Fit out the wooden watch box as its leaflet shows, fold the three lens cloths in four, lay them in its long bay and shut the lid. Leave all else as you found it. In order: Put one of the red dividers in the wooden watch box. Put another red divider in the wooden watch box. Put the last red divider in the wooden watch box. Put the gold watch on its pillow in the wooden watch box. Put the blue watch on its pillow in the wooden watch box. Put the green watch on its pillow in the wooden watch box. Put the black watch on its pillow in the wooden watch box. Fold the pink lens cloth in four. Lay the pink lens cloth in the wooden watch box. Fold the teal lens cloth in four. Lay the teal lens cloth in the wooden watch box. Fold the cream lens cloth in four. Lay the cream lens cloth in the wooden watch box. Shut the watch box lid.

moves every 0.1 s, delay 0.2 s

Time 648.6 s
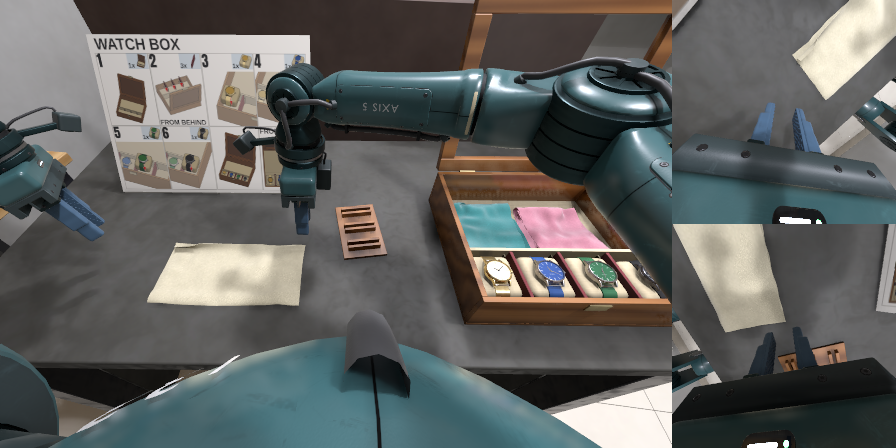C548 R486592332495599489499511599025e557531308 L404586321527596497557481420026e372512253 E506549

L506507492494488495500e494524493
L509508494493489495500e495525497
L513508495493491495500e496526500
L516507497493492495500e497525503
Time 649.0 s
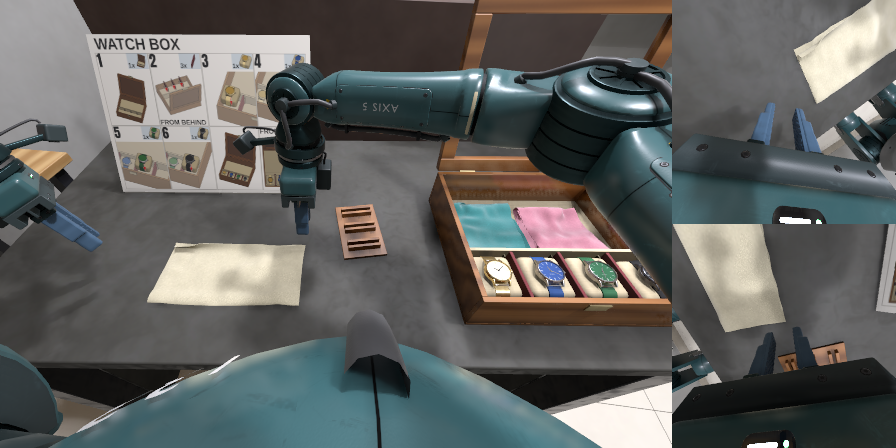C548 R486592332495599489499511599025e557531308 L404588317535594496570471435026e369521248 E506549

L519506498493493496500e498524508
L521505500493495497500e500522510
L523503501493496498500e502521514
Re500500499 L523501502493497500500e503518516
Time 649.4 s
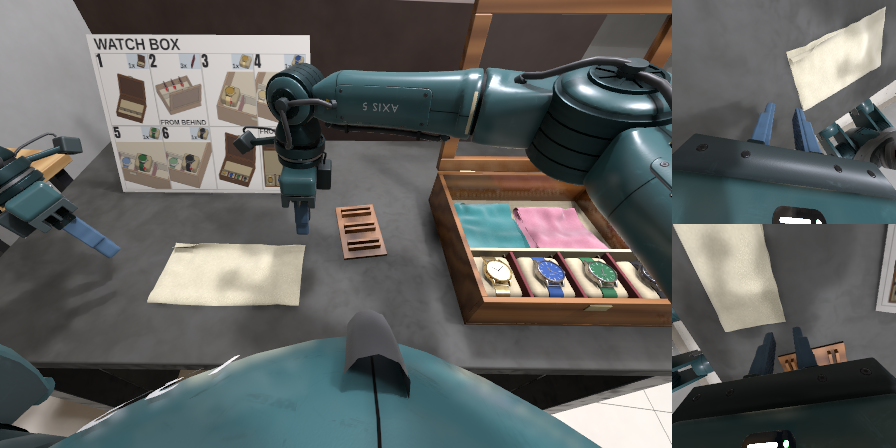C548 R486592332495599489499511599025e557531308 L411592316542590491575460448026e368531249 E506549

L523499503494498501500
L523498503494499502500e505515521
L522498503494499503500e505507522
Re500496500 L520495505495499505500e505500522
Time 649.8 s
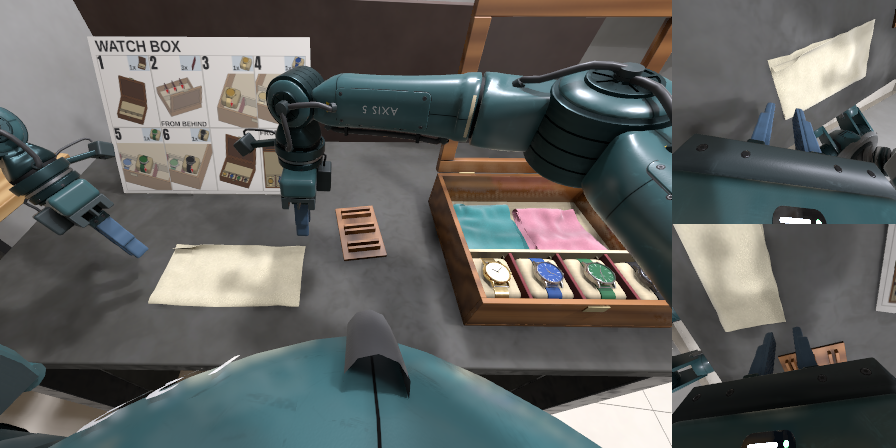C548 R486593332495599489499511599025e557532308 L421593317544589484577454455026e369541256 E506549

L518493505496500506500e507498523
L516493504497500507500e507497521
L514492504498500508500e508496521
L512491504498500508500e508493520
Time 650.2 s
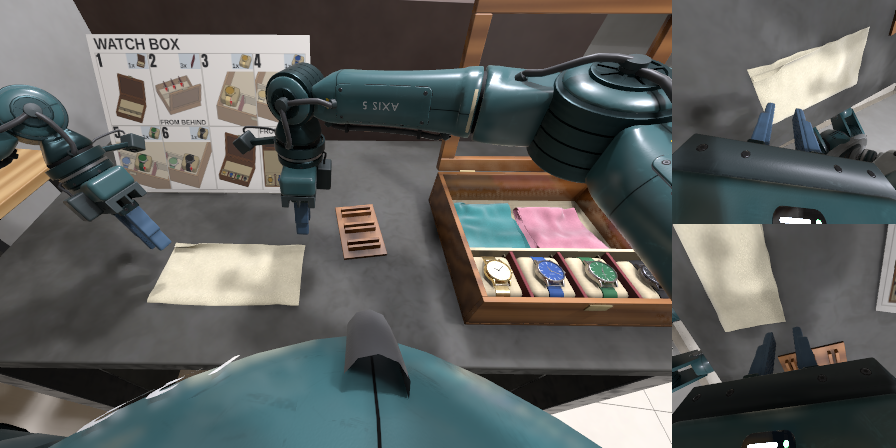C548 R486592332495599489499511599025e557530308 L429591319538590478580456460026e371541266 E506549

L510491505499499509500e508490519
L507491504500499510500e508489517
Re499499500 L505491504500499509500e508488515
L503491504500499509500e508487513
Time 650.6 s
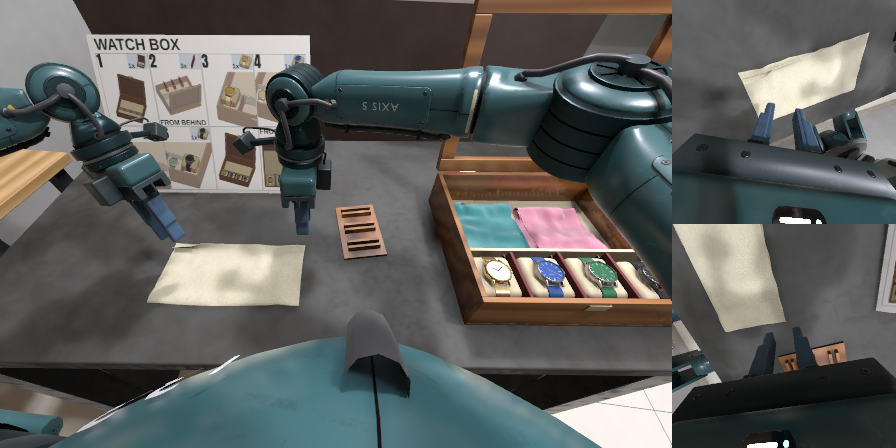C548 R486592332495599489499511599025e557530308 L435587321527593475586465462026e375538275 E506549

L502490504501498509500e507486511
L501490504501498509500e507486510
L500492503501498508500e506487508
L499493503501499507500e505491507
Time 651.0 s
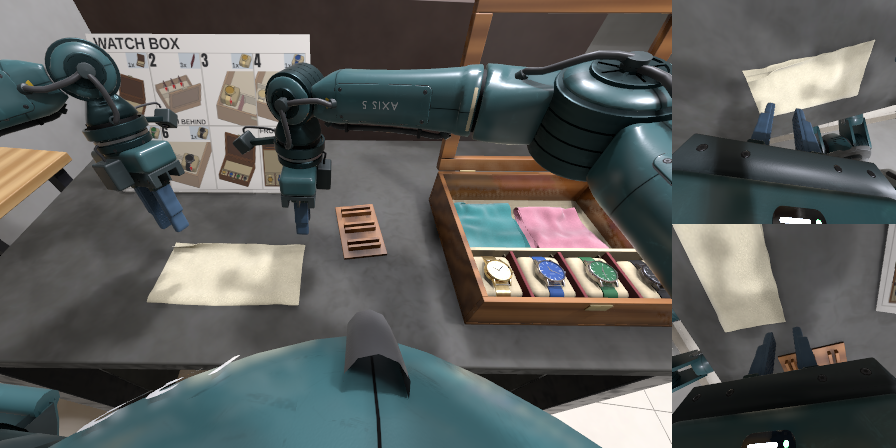C548 R486592332495599489499511599025e557529308 L436583322514596476590477464026e378533280 E506549

L499493503502499506500e504491505
L499495502502498505500e504492504
L499495502501499504500e503494503
L499496501500499503500e502494502
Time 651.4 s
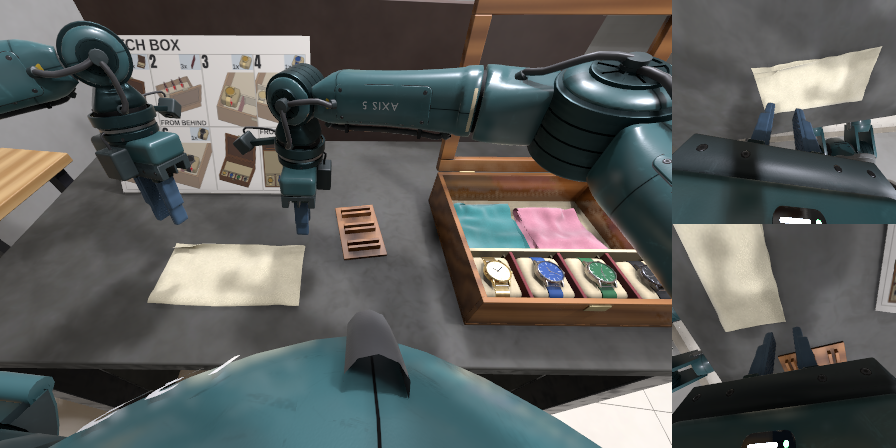C548 R486592332495599489499511599025e557529308 L436580324504597478593488465026e380528283 E506549

hold
hold
hold
B500502500
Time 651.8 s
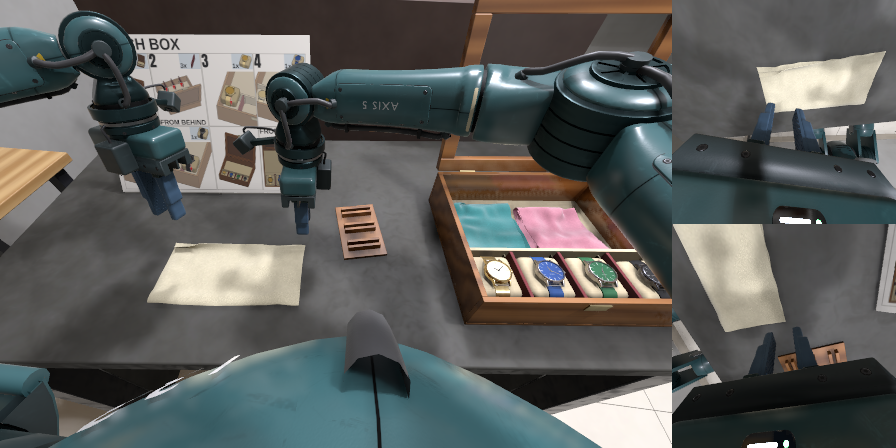C548 R486592332495599489499511599025e557529308 L436578324500598479594492467026e381526284 E506549

B499507500
B499515500
B498521500
B498520500
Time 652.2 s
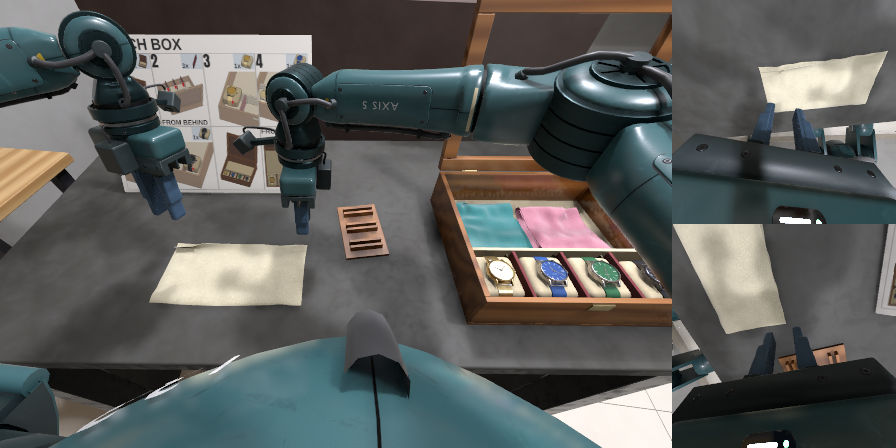C548 R486592332495599489499511599025e557529308 L436578324500598479594492467026e382526284 E506549

B499513500
hold
hold
hold
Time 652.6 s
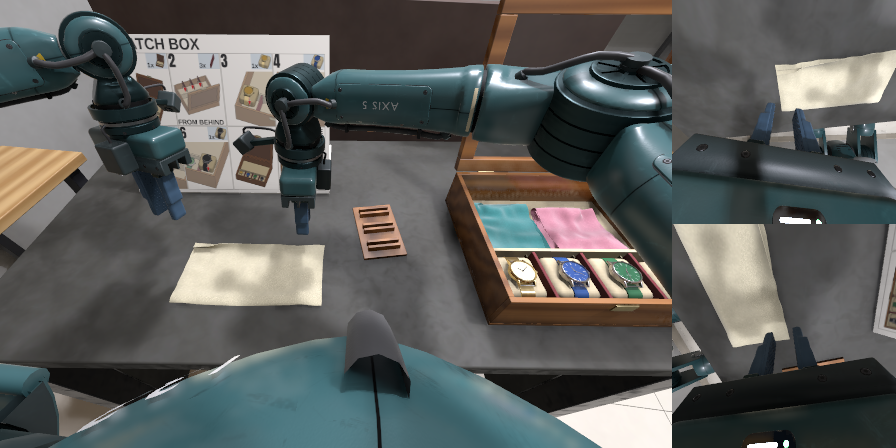C548 R486592332495599489499511599025e557529308 L436578324501598479594492467026e382526284 E506549

hold
hold
R500500497501503501505 L500501500500500500504
R499500494502507502500 L500501501499499500500
